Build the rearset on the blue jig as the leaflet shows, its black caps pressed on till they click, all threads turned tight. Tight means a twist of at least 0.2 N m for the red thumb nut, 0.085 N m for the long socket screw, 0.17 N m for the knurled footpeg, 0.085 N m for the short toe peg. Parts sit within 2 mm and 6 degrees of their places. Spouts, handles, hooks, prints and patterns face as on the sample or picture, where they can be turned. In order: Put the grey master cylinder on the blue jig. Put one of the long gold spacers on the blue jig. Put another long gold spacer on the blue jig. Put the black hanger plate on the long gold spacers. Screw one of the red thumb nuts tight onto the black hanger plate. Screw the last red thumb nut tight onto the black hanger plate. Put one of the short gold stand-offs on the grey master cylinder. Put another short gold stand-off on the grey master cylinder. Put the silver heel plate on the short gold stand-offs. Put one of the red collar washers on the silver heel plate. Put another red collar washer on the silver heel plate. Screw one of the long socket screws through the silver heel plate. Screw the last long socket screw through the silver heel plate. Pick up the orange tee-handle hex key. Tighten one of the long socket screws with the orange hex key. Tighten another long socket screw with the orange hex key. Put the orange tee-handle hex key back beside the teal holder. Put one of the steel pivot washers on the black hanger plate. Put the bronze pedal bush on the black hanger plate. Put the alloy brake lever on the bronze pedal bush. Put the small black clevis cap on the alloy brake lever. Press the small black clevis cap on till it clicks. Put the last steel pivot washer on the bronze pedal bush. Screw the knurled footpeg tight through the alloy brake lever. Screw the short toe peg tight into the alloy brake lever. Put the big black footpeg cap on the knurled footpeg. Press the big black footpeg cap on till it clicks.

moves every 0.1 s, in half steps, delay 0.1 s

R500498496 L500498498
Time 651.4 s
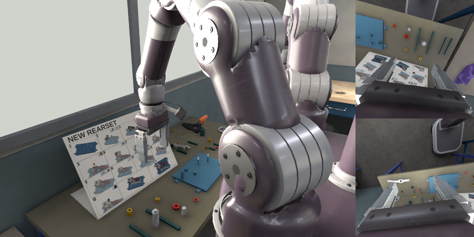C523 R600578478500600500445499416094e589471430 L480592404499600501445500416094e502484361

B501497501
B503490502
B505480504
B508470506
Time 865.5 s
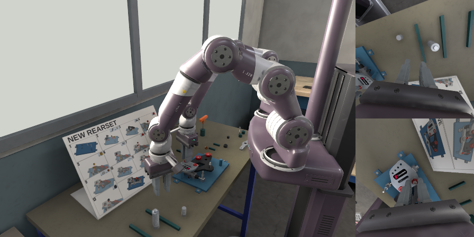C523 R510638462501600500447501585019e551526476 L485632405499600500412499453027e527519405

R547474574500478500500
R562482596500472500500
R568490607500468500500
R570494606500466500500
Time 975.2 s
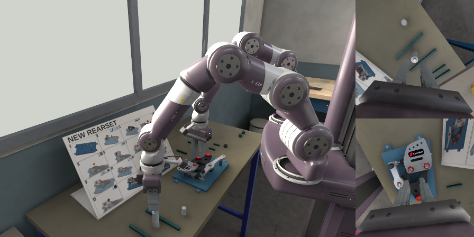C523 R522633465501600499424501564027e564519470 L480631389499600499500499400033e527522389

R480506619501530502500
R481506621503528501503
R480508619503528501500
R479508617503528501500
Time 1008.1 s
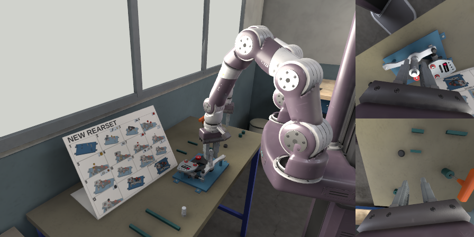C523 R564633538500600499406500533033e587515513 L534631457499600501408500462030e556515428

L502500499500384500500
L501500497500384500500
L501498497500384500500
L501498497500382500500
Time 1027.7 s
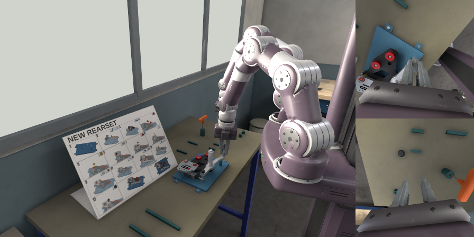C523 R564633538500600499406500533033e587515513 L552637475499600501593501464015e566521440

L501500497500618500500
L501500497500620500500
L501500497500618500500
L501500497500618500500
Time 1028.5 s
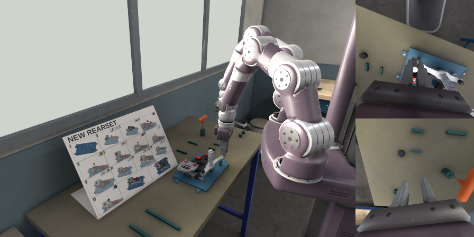C523 R564633538500600499406500533033e587515513 L552637476500600501446501416015e566521440

L501500497500618500500
L501500497500618500500
L501500497500618500500
L501500497500618500500
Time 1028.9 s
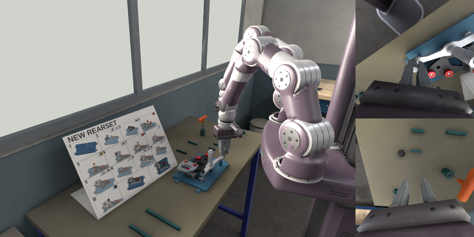C523 R564633538500600499406500533033e587515513 L552637476500600501401500488015e566521440

L501500497503620501500
L501500497503620501500
L499500498500618500500
L499500498500618500500
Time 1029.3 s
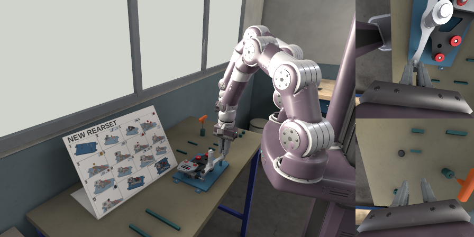C523 R564633538500600499406500533033e587515513 L552637476500600501429499570015e566521440

L501500497501620502500
L501500497501618502500
L502500499500618500500
L502500499500618500500
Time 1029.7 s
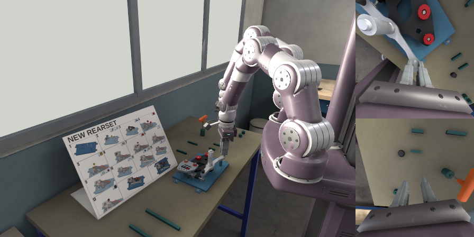C523 R564633538500600499406500533033e587515513 L552637476500600501509500600015e566521440

L501500497502618499500
L501500497502610499500
L502500499500570500500
L502500499500524500500
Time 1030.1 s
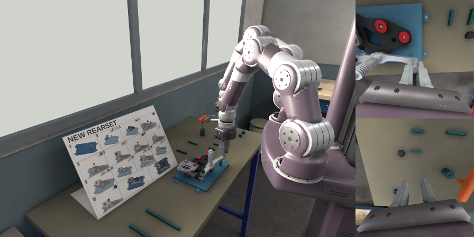C523 R564633539500600499406500533033e587515513 L552637475500600500579500561015e566522440

hold
hold
L502500499502500499510
hold
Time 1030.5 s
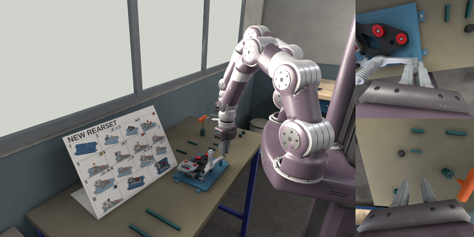C523 R564633538500600499406500533033e587515513 L552637475500600500582500557015e566522440

hold
hold
L500498496500490500500
L501498497500450500500
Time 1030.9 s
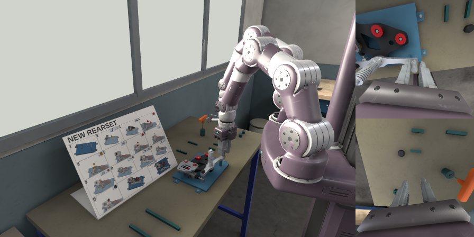C523 R564633538500600499406500533033e587515513 L552637476500600501581499558025e566522440

L501498497500408500500
L499498498500388500500
L501498497498382501500
L501498497498382501500
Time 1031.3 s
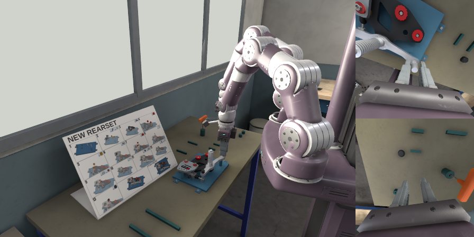C523 R564633538500600499406500533033e587515513 L552637476500600501527499596025e566522440

L502498499500382500500
L502498499500382500500
L501498497500382500500
L501498497500384500500
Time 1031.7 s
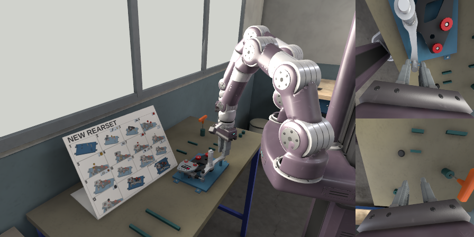C523 R564633538500600499406500533033e587515513 L552637476500600501442499582025e566522440

L501500497500382500500
L501500497500382500500
L501498497500384500500
L501498497500384500500
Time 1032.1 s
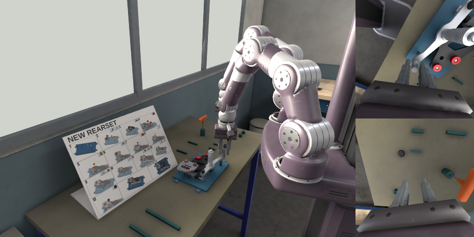C523 R564633538500600499406500533033e587515513 L552637476500600501400500508025e566522440

L501498497500382500500
L501498497500382500500
L501498497500382500500
L502498499500384500500
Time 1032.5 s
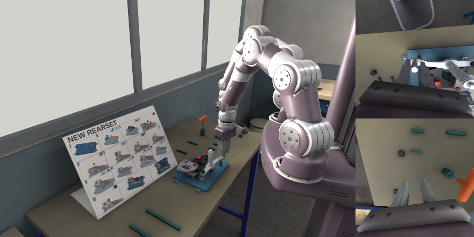C523 R564633538500600499406500533033e587515513 L552637476499600501430500428025e566521440

L502498499500382500500
L501498497500382500500
L501498497502384499500
L501498497502384499500
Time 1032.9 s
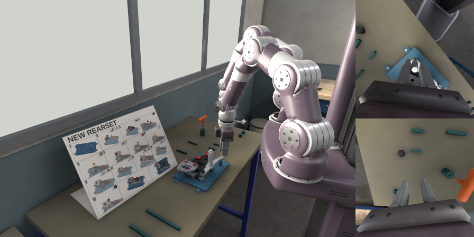C523 R564633538500600499406500533033e587515513 L552637476500600500511500401025e566522440

L501500497500382500500
L501500497500382500500
L501498497500390500475
L501498497500432500500
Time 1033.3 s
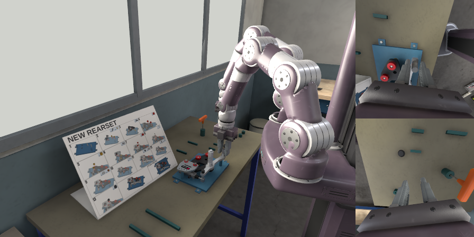C523 R564633538500600499406500533033e587515513 L552637476500600501584501445025e566522440

L502498499500476500500
hold
L501498497500508500500
L501498497500550500500
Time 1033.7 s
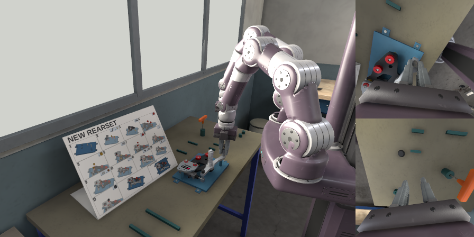C523 R564633538500600499406500533033e587515513 L552637476500600501593500463015e566522440

L501498497500594500500
L501498497500612500500
L501498497500616500500
L502498499500618500500
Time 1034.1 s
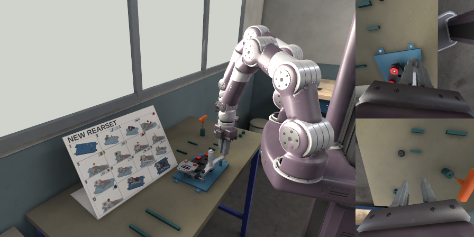C523 R564633538500600499406500533033e587515513 L552637476500600501549501413015e566522440

L502498499500618500500
L501498497502618499500
L501498497502618499500
L501498497501618502500
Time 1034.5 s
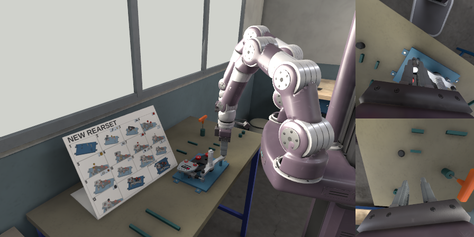C523 R564633538500600499406500533033e587515513 L552637476500600501464501407015e566522440

L501498497501618502500
L501498497500618500500
L501498497500618500500
L501498497502618499500
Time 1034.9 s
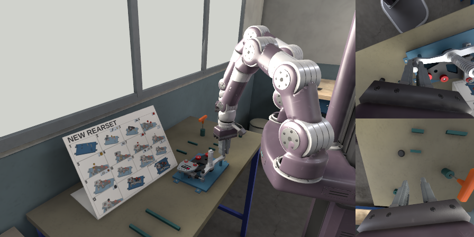C523 R564633538500600499406500533033e587515513 L552637476500600500405500469015e566522440

L501498497502616499500
L501498497502618499500
L501498497502618499500
L501498497502616499500
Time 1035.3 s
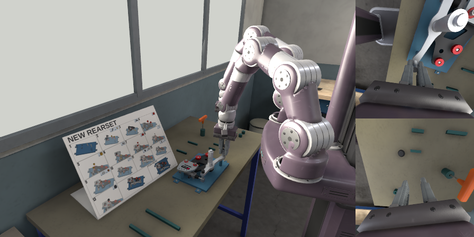C523 R564633539500600499406500533033e587515513 L552637476500600500416500554015e566522440

L501498497502618499500
L501498497502618499500
L501498497502618499500
L501498497502616499500
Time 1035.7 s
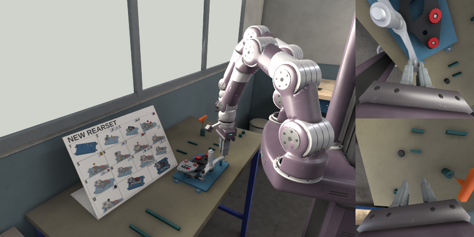C523 R564633538500600499406500533033e587515513 L552637476500600500488500599015e566522440

L501498497502618499500
L501498497502618499500
L501498497502610499500
L502498499500568500500
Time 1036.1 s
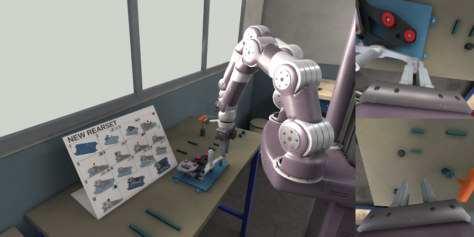C523 R564633538500600499406500533033e587515513 L552637476500600501568500573015e566522440

L502498499500524500500
hold
hold
L501498497502500499510
hold
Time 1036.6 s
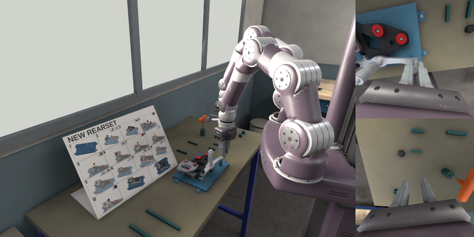C523 R564633538500600499406500533033e587515513 L552637476500600500582500558015e566522440

L501498497500500500500
hold
L501498497500492500500
L501498497500450500500
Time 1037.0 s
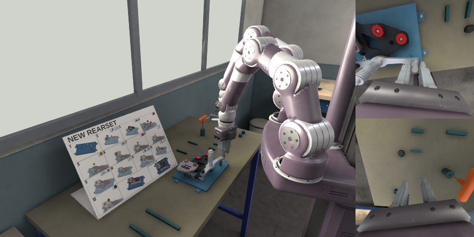C523 R564633538500600499406500533033e587515513 L552637476500600501582500558025e566522440

L501498497500406500500
L502500499500386500500
L502500499500384500500
L501498497500384500500
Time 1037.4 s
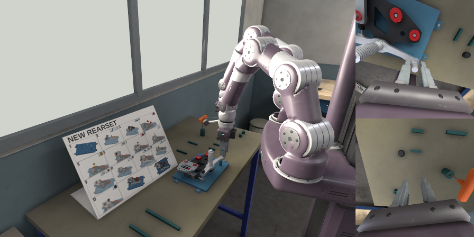C523 R564633538500600499406500533033e587515513 L552637476500600501537499593025e566522440

L501498497500384500500
L501498497498382501500
L501498497498382501500
L501498497500382500500
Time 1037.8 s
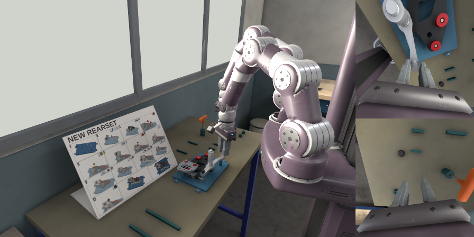C523 R564633538500600499406500533033e587515513 L552637476500600501452499588025e566522440

L501498497500382500500
L501498497500382500500
L502498499500382500500
L502500499500382500500
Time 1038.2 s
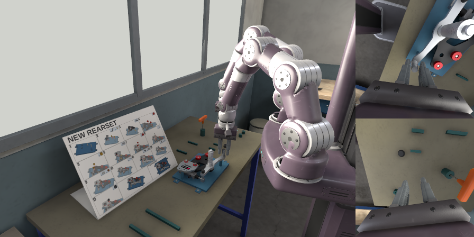C523 R564633538500600499406500533033e587515513 L552637476500600501402500519025e566522440

L501500497500382500500
L501498497500382500500
L501498497500382500500
L501498497500382500500
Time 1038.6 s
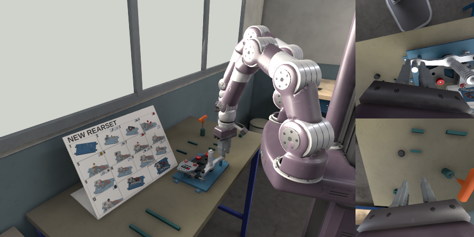C523 R564633538500600499406500533033e587515513 L552637476500600501423500436025e566522440

L501498497500382500500
L501498497500384500500
L502498499500384500500
L502498499501382502500
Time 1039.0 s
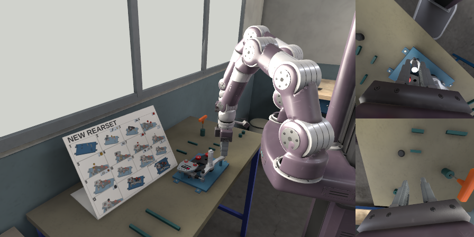C523 R564633538500600499406500533033e587515513 L552637476500600500500500400025e566522440

L501498497501380502500
L501498497500382500500
L501498497500392500475
L501500497500432500500
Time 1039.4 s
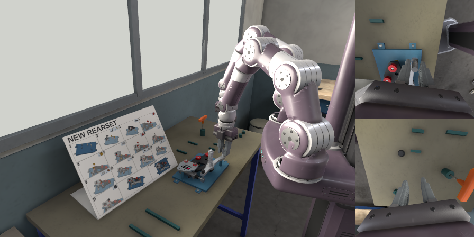C523 R564633538500600499406500533033e587515513 L552637476500600501577501437025e566522440

L501500497500474500500
hold
L501500497500508500500
L501500497502550499500
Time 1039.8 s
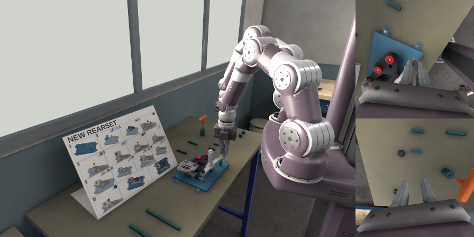C523 R564633538500600499406500533033e587515513 L552637476500600500593500463015e566522440

L501500497502594499500
L501500497500614500500
L501500497500616500500
L501500497500616500500
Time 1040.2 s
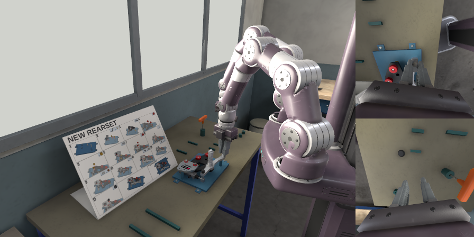C523 R564633538500600499406500533033e587515513 L552637476500600501557501418015e566522440

L501500497500618500500
L501500497500618500500
L501500497500618500500
L501500497500618500500
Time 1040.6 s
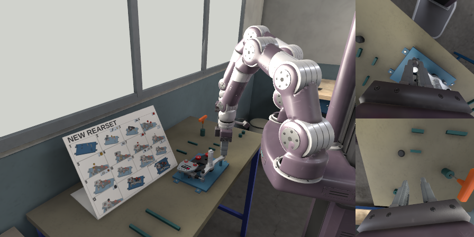C523 R564633538500600499406500533033e587515513 L552637476500600501474501403015e566522440

L501500497500618500500
L501500497500618500500
L501500497500618500500
L502500499500616500500
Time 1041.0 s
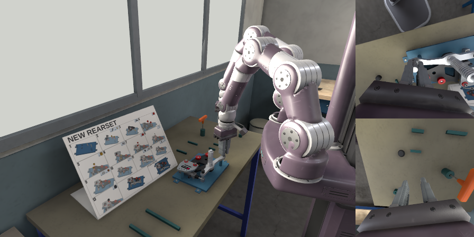C523 R564633538500600499406500533033e587515513 L552637476500600501409500459015e566522440

L502500499502618499500
L501500497502620499500
L501500497500620500500
L501500497500616500500
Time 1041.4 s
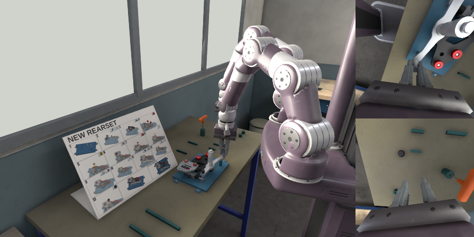C523 R564633538500600499406500533033e587515513 L552637476500600501410500544015e566522440

L501500497502618499500
L502500499502616499500
L502500499500618500500
L501500497502618499500
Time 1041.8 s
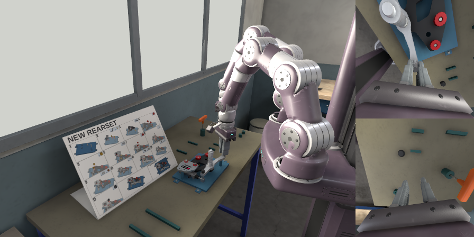C523 R564633538500600499406500533033e587515513 L552637476500600500477500597015e566522440

L501500497502618499500
L501500497501618502500
L501500497500610500500
L501500497500570500500
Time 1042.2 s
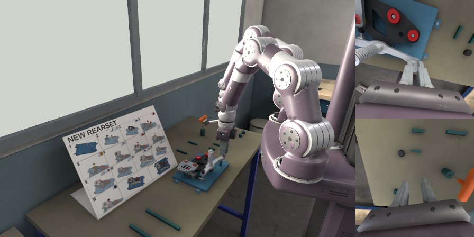C523 R564633539500600499406500533033e587515513 L552637476500600501560500580015e566522440

hold
L501500497500504500500
hold
hold
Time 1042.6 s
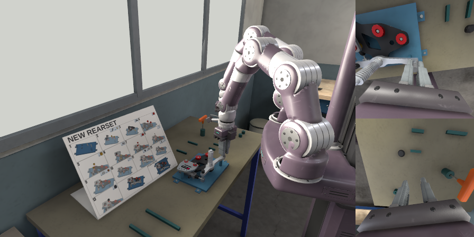C523 R564633538500600499406500533033e587515513 L552637476500600500582500558015e566522440

L501500497500500500510
hold
hold
hold
L502496499503492501500
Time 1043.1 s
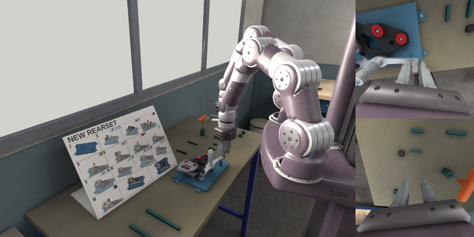C523 R564633538500600499406500533033e587515513 L552638475500600500582500557025e566522440

L502498499503450501500
L501498497500406500500
L501498497499386498500
L501498497500382500500
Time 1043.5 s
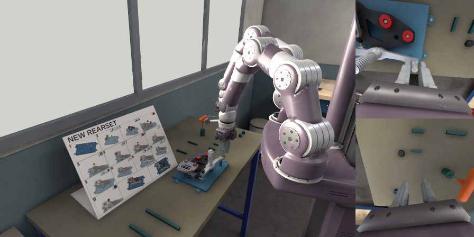C523 R564633538500600499406500533033e587515513 L552637476500600501556499583025e566522440

L501500497500382500500
L501498497500384500500
L501498497500382500500
L501498497500382500500
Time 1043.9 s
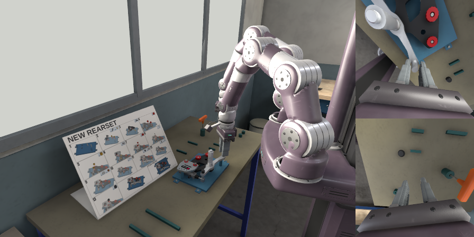C523 R564633538500600499406500533033e587515513 L552637476500600501472499596025e566522440

L501498497500382500500
L502498499499382498500
L502498499499382498500
L501500497500384500500
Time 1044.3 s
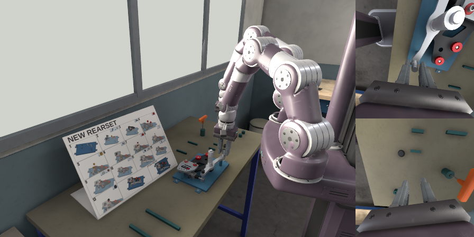C523 R564633538500600499406500533033e587515513 L552637476500600501408499539025e566522440

L501500497500382500500
L501498497500382500500
L501498497500382500500
L501498497500382500500
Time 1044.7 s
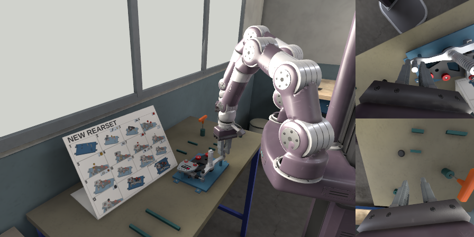C523 R564633538500600499406500533033e587515513 L552637476500600501411500454025e566522440

L501498497500382500500
L502498499500384500500
L502498499500384500500
L501498497500382500500
